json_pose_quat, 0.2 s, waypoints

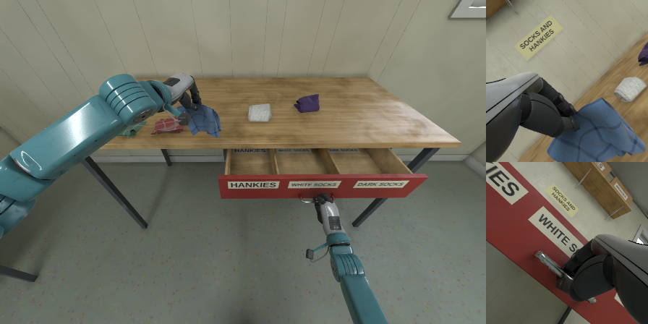R 566 -272 670, 87 0 -50, 50 0 87, 0, tips 15 42 122, 20 51 124, 5 49 123. L 702 139 981, 55 -15 -82, -79 21 -58, 0, tips 14 -37 125, 21 -51 126, 6 -52 126. Base. Head 0 45. Camera 212 -1 1227, 71 0 -71, 0 -100 0
{"right": {"position": [0.566, -0.272, 0.670], "rotation": [0.354, 0.612, 0.612, 0.354], "gripper": 0.000, "thumb": [0.015, 0.042, 0.122], "index": [0.020, 0.051, 0.124], "middle": [0.005, 0.049, 0.123]}, "left": {"position": [0.702, 0.139, 0.981], "rotation": [0.181, -0.580, 0.756, -0.242], "gripper": 0.000, "thumb": [0.014, -0.037, 0.125], "index": [0.021, -0.051, 0.126], "middle": [0.006, -0.052, 0.126]}, "base": [0.000, 0.000, 0.000], "head": [-0.001, 0.784]}

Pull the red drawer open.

{"right": {"position": [0.549, -0.272, 0.674], "rotation": [0.355, 0.611, 0.612, 0.355], "thumb": [0.021, 0.074, 0.104], "index": [0.020, 0.031, 0.113], "middle": [0.005, 0.045, 0.120]}, "left": {"position": [0.701, 0.139, 0.982], "rotation": [0.182, -0.581, 0.756, -0.242], "thumb": [0.020, -0.079, 0.102], "index": [0.018, -0.024, 0.111], "middle": [0.005, -0.037, 0.117]}}
